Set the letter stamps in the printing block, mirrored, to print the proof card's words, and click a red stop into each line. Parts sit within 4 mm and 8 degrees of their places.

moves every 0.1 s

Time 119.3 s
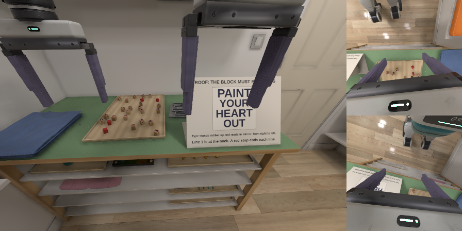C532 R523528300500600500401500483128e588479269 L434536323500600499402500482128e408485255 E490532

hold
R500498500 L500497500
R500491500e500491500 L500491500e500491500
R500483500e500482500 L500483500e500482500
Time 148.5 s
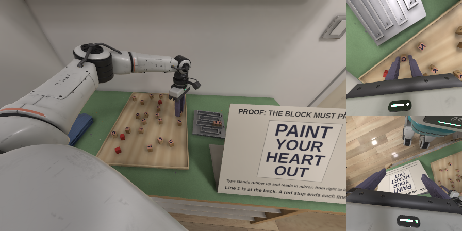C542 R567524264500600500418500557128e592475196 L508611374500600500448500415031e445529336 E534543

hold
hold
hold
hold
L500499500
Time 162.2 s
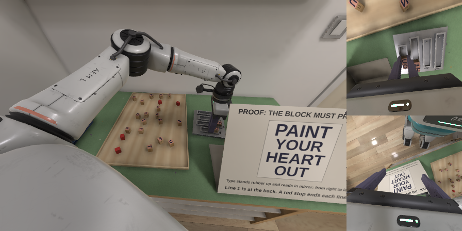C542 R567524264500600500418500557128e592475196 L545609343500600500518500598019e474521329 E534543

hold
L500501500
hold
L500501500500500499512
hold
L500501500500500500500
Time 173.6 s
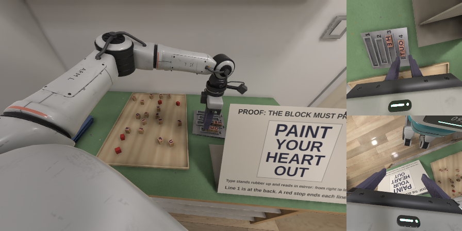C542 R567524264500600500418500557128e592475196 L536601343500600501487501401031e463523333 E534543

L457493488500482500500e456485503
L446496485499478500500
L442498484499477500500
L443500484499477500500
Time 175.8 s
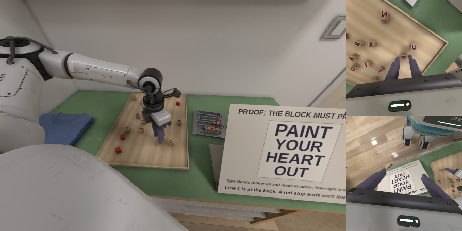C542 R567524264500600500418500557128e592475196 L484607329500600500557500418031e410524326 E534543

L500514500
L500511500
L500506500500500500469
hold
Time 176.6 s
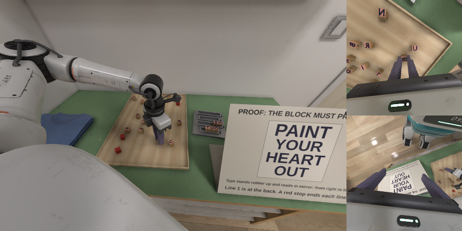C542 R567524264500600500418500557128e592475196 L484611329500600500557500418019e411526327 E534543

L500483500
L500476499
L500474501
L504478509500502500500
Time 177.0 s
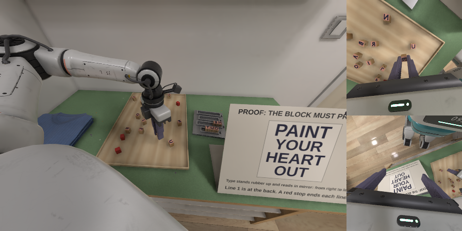C542 R567524264500600500418500557128e592475196 L484602329500600500557500418019e409523326 E534543

L509484520500505500500e510491503
L516489537499509501500e520490508
L522493553500512500500e528492511
L525497559501514500500
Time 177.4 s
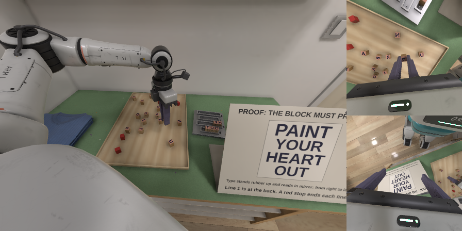C542 R567524264500600500418500557128e592475196 L492596347500600499544499410019e418520329 E534543

L524499560501515500500
L525500560501515500500
L525500559502514499500
L522501553502513499500
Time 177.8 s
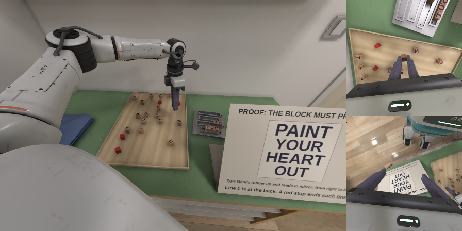C542 R567524264500600500418500557128e592475196 L503596372500600498524498403019e436521334 E534543

L519501546502511500500
L514501535502508500500
L510501525502506500500
L505501514
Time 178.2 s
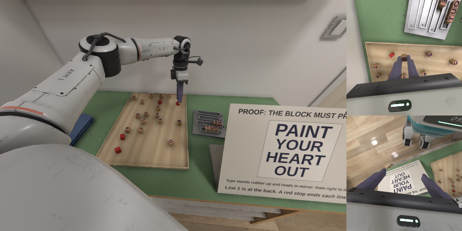C542 R567524264500600500418500557128e592475196 L508596385500600499513499401019e452524335 E534543

L502500506501501500500
hold
L500500501
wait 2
B500500499
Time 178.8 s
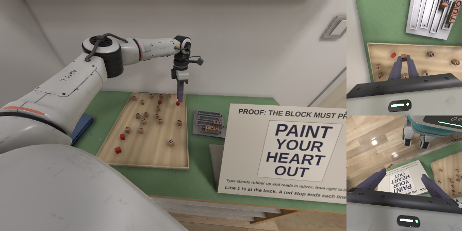C542 R567524264500600500418500557128e592475196 L509596386500600500513500401019e454525335 E534543

B500500490
B500500474
R501500499 L502500499 B500500457
B500500444
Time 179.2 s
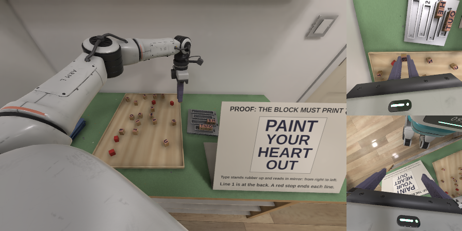C542 R567524264500600500418500557128e592475196 L509596386500600500513500401019e454525335 E534543

B500500438
L501500500 B500500438
B500500444
L500500500 B500500456
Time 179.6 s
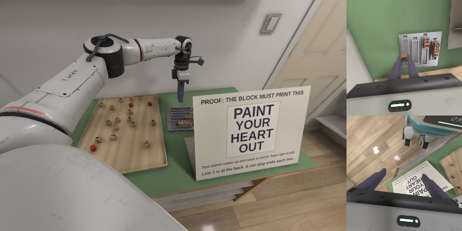C542 R567524264500600500418500557128e592475196 L510596386500600500513500401019e455525335 E534543

B500500473
L498500501
R499500501 L497500501
hold
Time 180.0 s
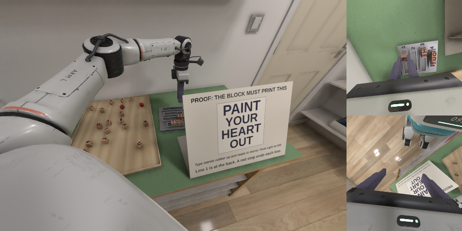C542 R567524264500600500418500557128e592475196 L509596386500600500513500401019e454525335 E534543

hold
hold
L500505500
L499510500
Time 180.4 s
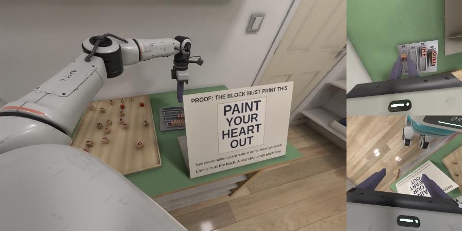C542 R567524264500600500418500557128e592475196 L509596386500600500513500401019e454525335 E534543

L499511500
L500508500
L500505500
hold
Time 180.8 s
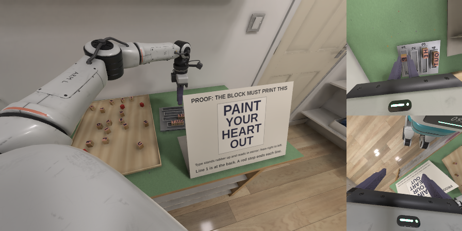C542 R567524264500600500418500557128e592475196 L509600386500600500513500401019e453527335 E534543

hold
hold
L502503500
L504507500
L503511500
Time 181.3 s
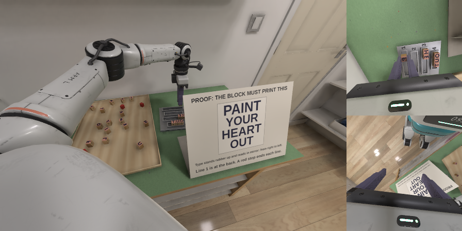C542 R567524264500600500418500557128e592475196 L510602386500600500513500401019e454528335 E534543

L501513501
L500512501
L501510500
L501508500
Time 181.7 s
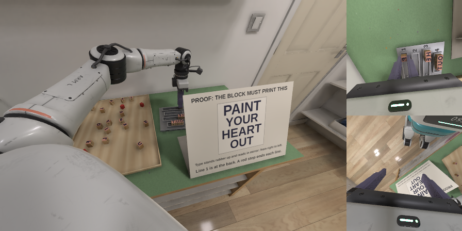C542 R567524264500600500418500557128e592475196 L510607386500600500513500401019e455530335 E534543

L501507500
L501505500
L501503500
hold
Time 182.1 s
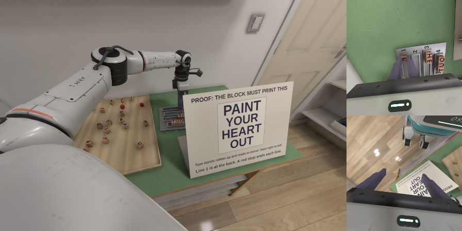C542 R567524264500600500418500557128e592475196 L510609386500600500513500401019e455531336 E534543

hold
L501501500500501500512
hold
L500501500500500500500
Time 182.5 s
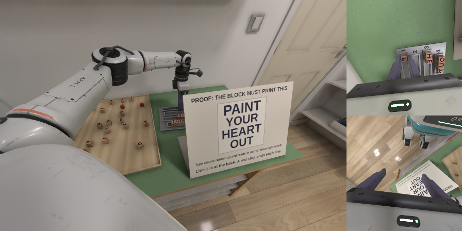C542 R567524264500600500418500557128e592475196 L510609386500600500512500401031e456531336 E534543

hold
hold
L500495500
L500489500
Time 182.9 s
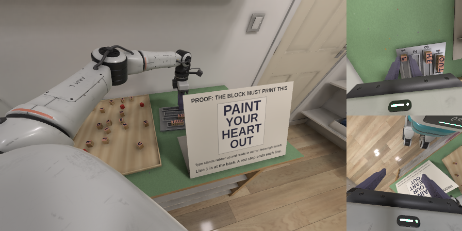C542 R567524264500600500418500557128e592475196 L510608386500600500512500401031e455531335 E534543

L500485500
L499484500
L491486499500503500500
L480488497500508500500
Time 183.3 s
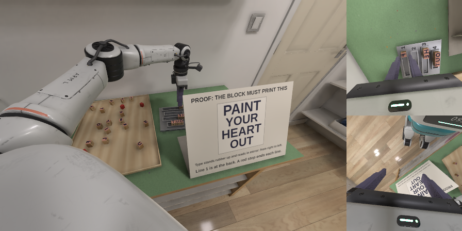C542 R567524264500600500418500557128e592475196 L508601386500600500509500400031e453528335 E534543

L462491495500515500500
L448494493500520500500
L441497492500523500500
L440499491499524500500
